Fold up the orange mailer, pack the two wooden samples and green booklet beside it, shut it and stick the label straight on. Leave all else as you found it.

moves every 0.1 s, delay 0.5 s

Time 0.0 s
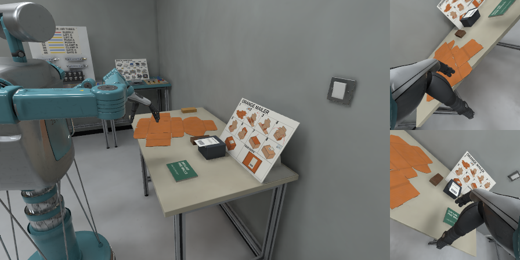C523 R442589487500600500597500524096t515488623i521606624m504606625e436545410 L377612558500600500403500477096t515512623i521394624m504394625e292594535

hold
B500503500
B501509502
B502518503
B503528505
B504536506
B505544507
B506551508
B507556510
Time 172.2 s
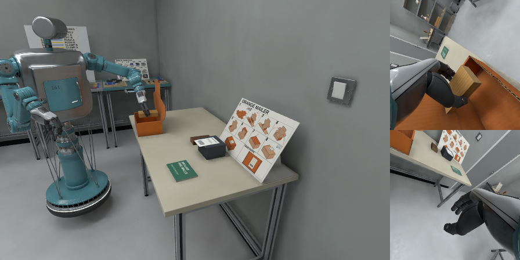C523 R324612500508600497593492465038t515520625i521573625m504573625e253615534 L424614582529595510467500594054t515487624i522418626m504418626e384568670

hold
hold
L500500501
hold
hold
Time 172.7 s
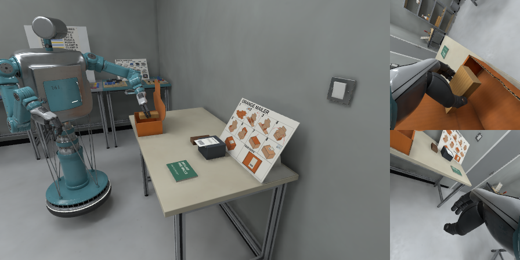C523 R324612500508600497593492465038t515520625i521573625m504573625e253615534 L424615582529595510467500595055t515487624i522418626m504418626e384568670

L500499500
hold
L500500500
L500506500
L500515500
L501527499
L501538500
L500542500
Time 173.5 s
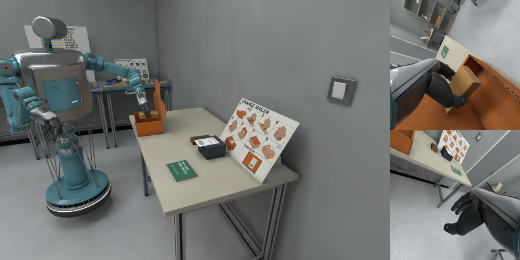C523 R324612500508600497593492465038t515520625i521573625m504573625e253615534 L424615582529595510467500595055t515487624i522418626m504418626e384568670

L499541500
L500532500
L500521500
L500510500
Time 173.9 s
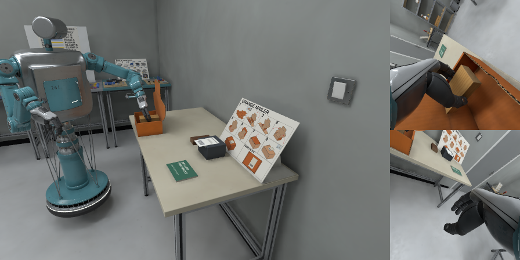C523 R324612500508600497593492465038t515520625i521573625m504573625e253615534 L424628582529595510467500595055t515487624i522418626m504418626e382572669

hold
hold
Lt502478497i499514499m500507499
Lt501491499i500506499m500503499
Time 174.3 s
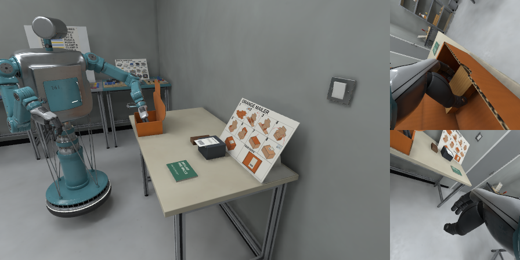C523 R324612500508600497593492465038t515520625i521573625m504573625e253615534 L424639582529595510467500595055t515487624i522418626m504418626e380578667

Lt500501500i500499500m500499500
Lt500501500m500499500
Lt500501500i500498500m500498500
Lt500502500i500498500m500498500
L500501500t500505500i500496500m500495500
Lt501507500i500494500m500492500
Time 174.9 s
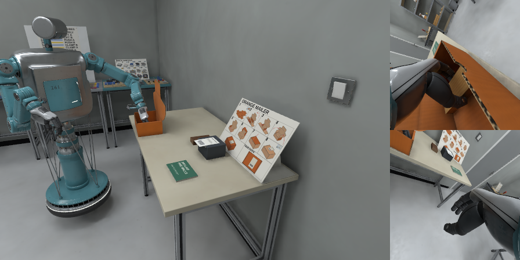C523 R324612500508600497593492465038t515520625i521573625m504573625e253615534 L424639582530595510467501594057t514489624i521417625m504417626e380578667

Lt501505500i500496500m500492500
Lm500494499
L500498500
L500490500t500499500m501498499
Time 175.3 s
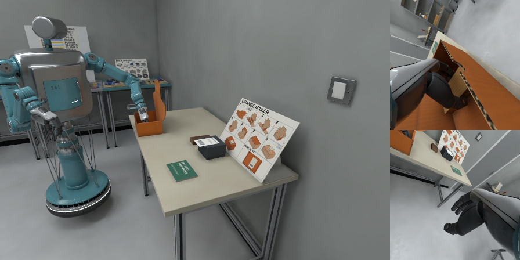C523 R324612500508600497593492465038t515520625i521573625m504573625e253615534 L424640582529595510467500595062t514491624i522414625m504414626e380579667

L500477500t500499500m501500500
L497462501
L493451502m500501500
L492453503m500503500e507479509
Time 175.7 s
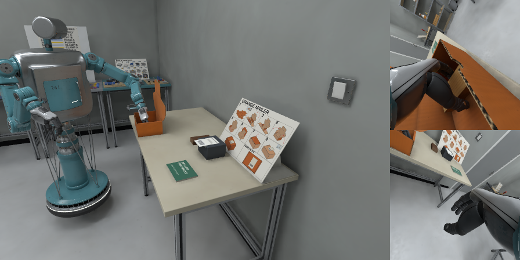C523 R324612500508600497593492465038t515520625i521573625m504573625e253615534 L424639582529595510467500595073t515496624i522411626m504406625e380578667

L494463503m499504500
L497479502
hold
hold
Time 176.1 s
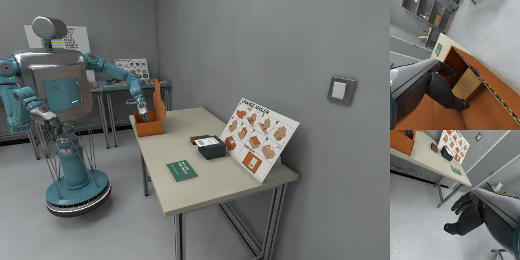C523 R324612500508600497593492465038t515520625i521573625m504573625e253615534 L423625583530595510467501595072t515495624i522411626m505407625e381573670

hold
L500491500
L500481500
L500475500
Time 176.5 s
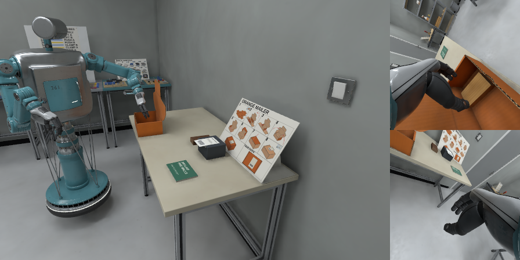C523 R324612500508600498593492465038t515520625i521573625m504573625e253615534 L421615583530595510467500595070t515495624i522411626m504410625e383568672

L500477499
L500486499
L500495500
hold
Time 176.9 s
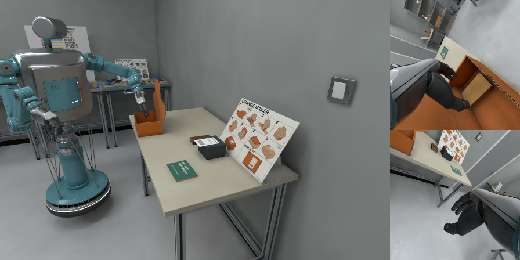C523 R324612500508600497593492465038t515520625i521573625m504573625e253615534 L421611583530595510467500595070t515495624i522411626m504410625e383567672

hold
hold
B502499500
B507495498
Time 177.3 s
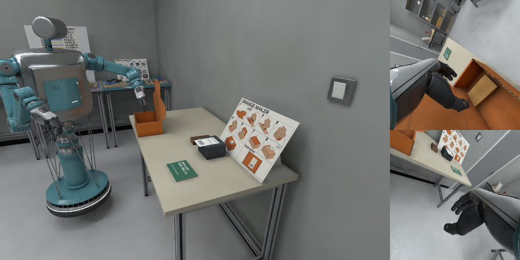C523 R324612500508600497593492465038t515520625i521573625m504573625e253615534 L421605583529595510467500595070t515495624i522411626m504410625e384565672

B515490496
B524484495
B531478493
B537473491
B543470490
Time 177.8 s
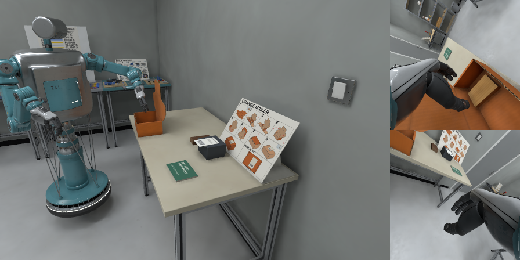C523 R325612498508600497593492465038t515520625i521573625m504573625e253615532 L422605581530595510468500595070t515495624i522411626m504410625e385565670

B547467489
B551464488
B553462487
B554461487
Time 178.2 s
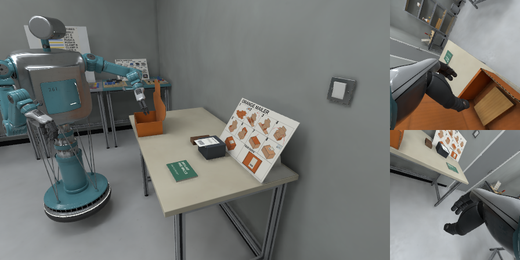C523 R327612482508600497593492463038t515520625i521573625m504573625e256615518 L425605564530595509470500595070t515495624i522411626m504410625e391565653

B555460487
B554461488
B552463488
B548466489
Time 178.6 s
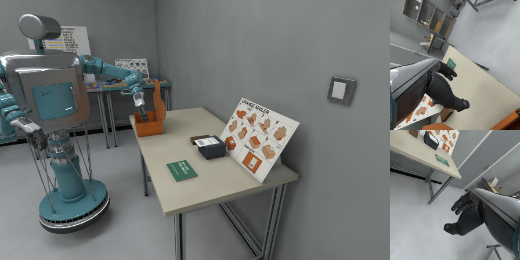C523 R330612454508600497591492460038t515520625i521573625m504573625e261615492 L432605532530595508473500596070t515495624i522411626m504410625e400565622

B544469490
B538473491
B532477492
B526482494
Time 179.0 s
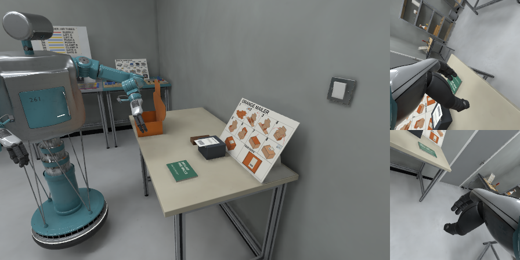C523 R332612420508600497589492456038t515520625i521573625m504573625e265615464 L437605493530595507477500597070t515495624i522411626m504410625e409565589

B518487496
B510493497
B505498499
B507500501
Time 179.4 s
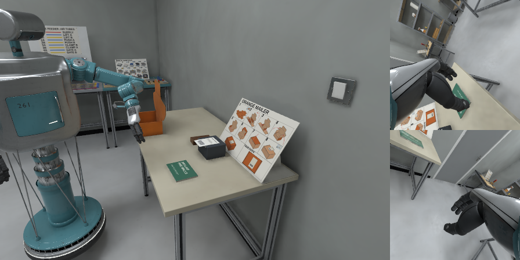C523 R333612399508600497588492454038t515520625i521573625m504573625e267615444 L440605470530595506480500598070t515495624i522411626m504410625e414565564

B515501503
B526501505
B536502507
B544502508
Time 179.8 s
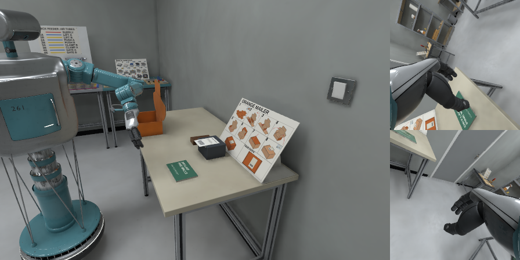C523 R333612394508600497588492453038t515520625i521573625m504573625e267615438 L440605464531595506480500598070t515495624i522411626m504410625e416565556

B551502509
B557503511
B561504512
B564504512
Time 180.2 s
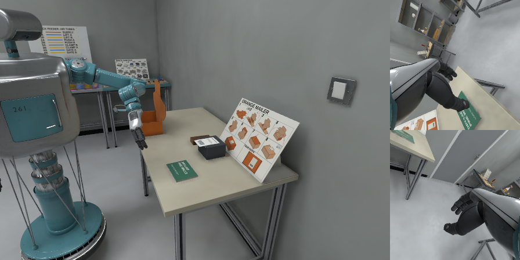C523 R345612387508600496589492455038t515520625i521573625m504573625e276615431 L450605458531595506479500598070t515495624i522411626m504410625e423565551

B567503512
B568503513
B567504513
B564504512
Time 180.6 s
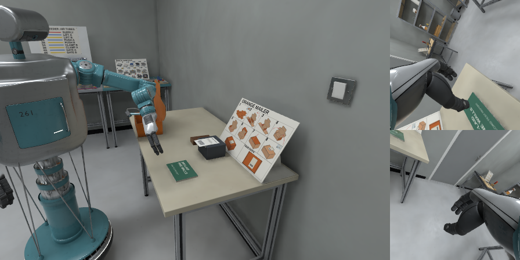C523 R365612373508600497590492457038t515520625i521573625m504573625e297615414 L468605448530595507476500597070t515495624i522411626m504410625e440565539

B561504511
B556503511
B551503510
B544502508
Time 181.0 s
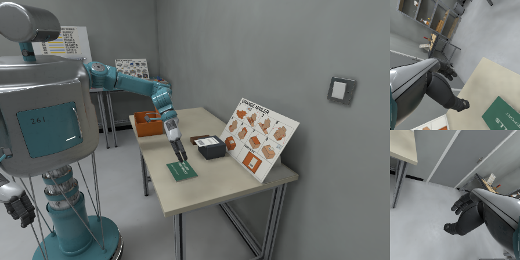C523 R396612354508600497592492461038t515520625i521573625m504573625e323615394 L496605433530595509472500596070t515495624i522411626m504410625e461565525

B536502507
B527501505
B518501503
B508500502
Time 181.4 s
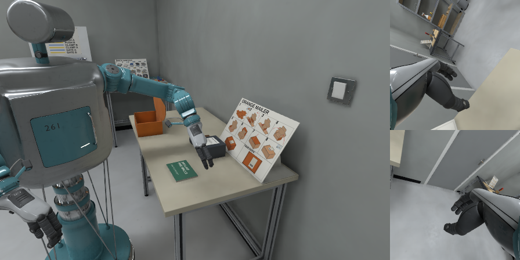C523 R416612343508600497593492464038t515520625i521573625m504573625e345615378 L514605425529595510469500595070t515495624i522411626m504410625e479565514

hold
hold
hold
hold
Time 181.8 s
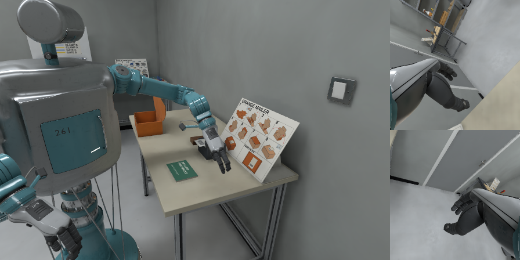C523 R429612336508600498593492465038t515520625i521573625m504573625e357615370 L525605420529595510467500595070t515495624i522411626m504410625e488565508

hold
hold
L499501512500500501500t500504500i500496500m500497500
L497503525499500502500t500506500i500495500m500495500
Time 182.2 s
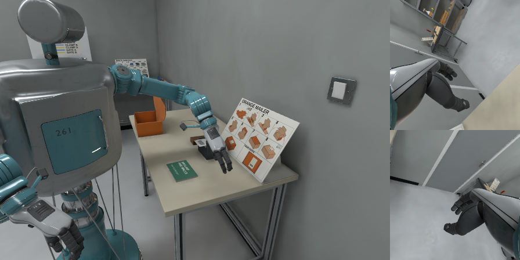C523 R428612336508600497593492465038t515520625i521573625m504573625e357615370 L525605420529595510467500594070t515495624i522411626m504410625e488565508

L496504540499500503500
L495504551499500503500
L494505556499500504500
L494506557498500504500
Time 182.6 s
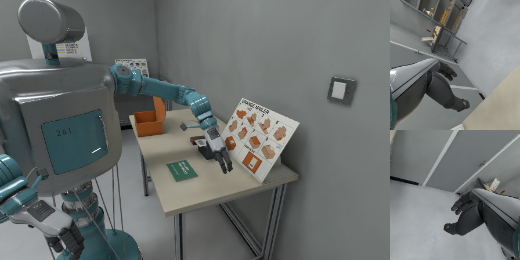C523 R429612336508600498593492465038t515520625i521573625m504573625e357615370 L525606423529595510467500594074t515497624i522408626m504409625e488564510

L494506557498500504500
L494506557499501504500
L494506556499501504500
L494506556499500504500
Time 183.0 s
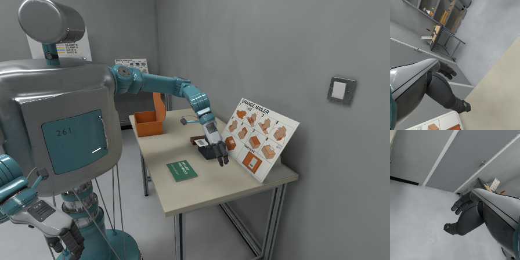C523 R429612336508600498593492465038t515520625i521573625m504573625e357615370 L522608444524597508467500595081t515501624i522406626m504406625e480554528

L495505557499500504500e475472513
L495505557499500504500
L495505557499500504500
L494505557499500504500
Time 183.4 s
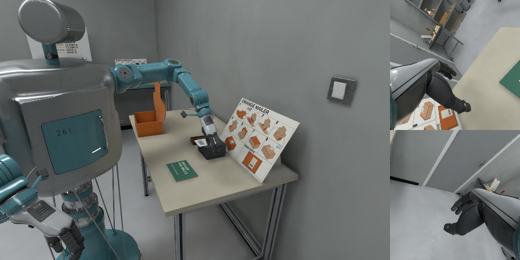C523 R429612336508600498593492465038t515520625i521573625m504573625e357615370 L519610465520598506469501595081t515501624i522406626m504406625e468535540

L493505556499501504500
L493506556499501504500
L493508556499501504500
L494510556499500504500
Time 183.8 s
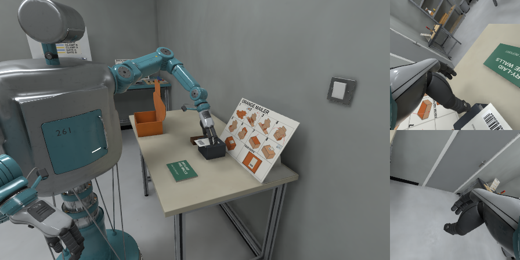C523 R429612336508600498593492465038t515520625i521573625m504573625e357615370 L517612492514599504468501595081t515501624i522406626m504406625e457526546

L495512555499500505500e492517505
L495515555500500505500e496523504
L495519553500501504500e499527502
L495522549500501504500e506527499
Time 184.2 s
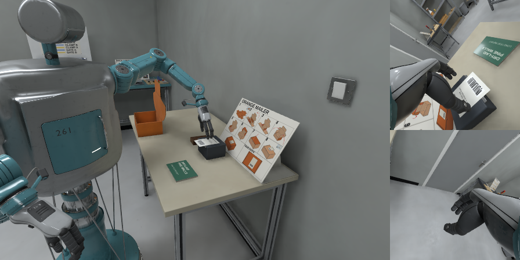C523 R429612336508600498593492465038t515520625i521573625m504573625e357615370 L514614512509600502469501595081t515501624i522406626m504406625e447529551

L497524533e509522497
L499524516e509518497
L500516504e505511498
Le502505500
